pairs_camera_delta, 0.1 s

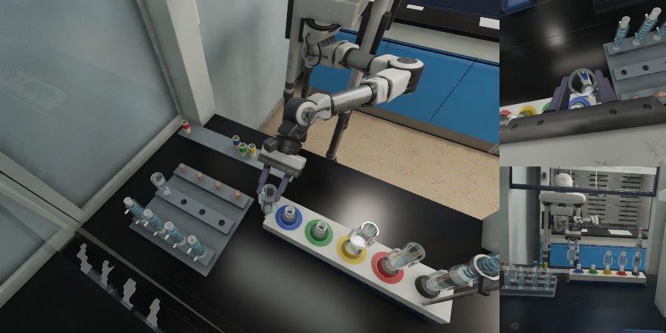R 51 71 665, -33 91 24, -86 -40 32, 41. Base. Camera 862, -4 -57 -82

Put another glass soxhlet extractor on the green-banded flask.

position x=+55 y=+8 z=-15 grip=-6 | base forward=+0 left=+0 turn_left=+0.0
